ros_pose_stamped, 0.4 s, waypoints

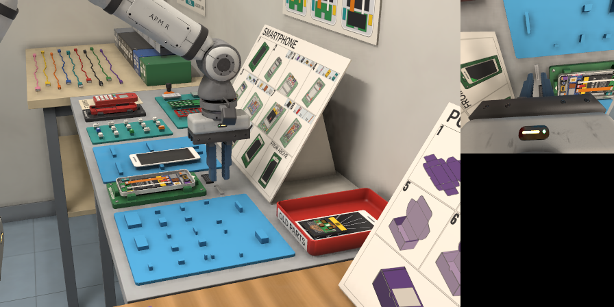R 596 -4 38, 0 0 -100, -100 -2 0, 15. Base. Camera 309 -1012 492, 27 89 -37, 96 -30 0
pose: {position: {x: 0.5965, y: -0.0038, z: 0.0381}, orientation: {x: 0.713, y: -0.701, z: -0.002, w: 0.000}}
gripper: {position: 0.0153}
base: {forward: 0.0000, left: 0.0000, turn_left: 0.000}

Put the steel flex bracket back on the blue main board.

pose: {position: {x: 0.5969, y: -0.0029, z: 0.0137}, orientation: {x: 0.713, y: -0.701, z: -0.002, w: 0.002}}
base: {forward: 0.0001, left: 0.0000, turn_left: 0.000}
